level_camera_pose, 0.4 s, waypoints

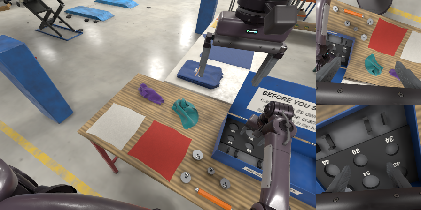R 439 617 333, 3 100 4, -70 0 71, 73. L 163 208 274, 0 100 0, -96 0 30, 110. Base. Head 17 49. Camera 758, 0 75 66, 100 0 0
R610654333503600504430500571073 L541552318500600500404500530110 B500500500 E500500

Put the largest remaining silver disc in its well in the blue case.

R572655327501600501460499592073
